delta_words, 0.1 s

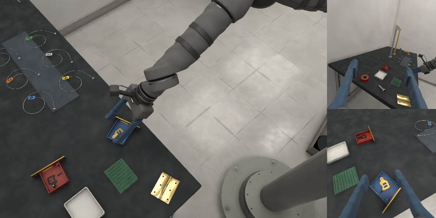R -153 737 343, -60 76 -25, -39 -1 92, 71. L 70 525 -46, -93 7 36, 36 1 93, 124. Camera 799, 0 87 49, 100 0 0

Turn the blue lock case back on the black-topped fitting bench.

R right 3 up 2 away 2 cw 12 open 27 L right 0
